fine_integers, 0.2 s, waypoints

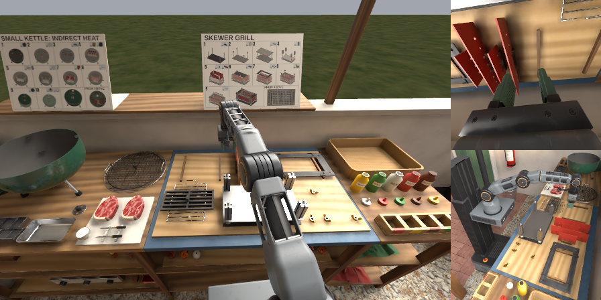R 678 84 201, -1 0 -100, -1 100 0, 44. Base. Camera 26 159 718, 77 -7 -63, -9 -100 0
67816,8364,20106,210,-31348,29,4383,0,0,0

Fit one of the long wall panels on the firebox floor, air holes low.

67757,8406,20126,210,-31362,25,4383,2685,-78,-647
